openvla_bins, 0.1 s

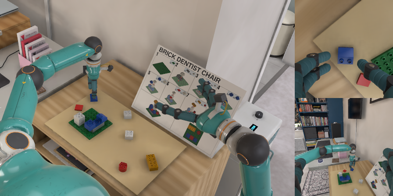R 92 -5 977, -62 -52 59, 79 -37 49, 126, tips 0 -75 146, 12 74 147, -12 74 147. L -235 -32 1629, -9 75 66, 19 66 -73, 45, tips 0 31 145, 12 -30 147, -12 -30 147. Base. Camera 1140, 9 -74 -67

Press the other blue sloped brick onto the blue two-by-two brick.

128 128 128 128 128 128 255 128 128 128 128 128 128 128 128 128 128 128 128 128 128 128 90 128 128 128 128 128 128 128 128 128 128 128 128
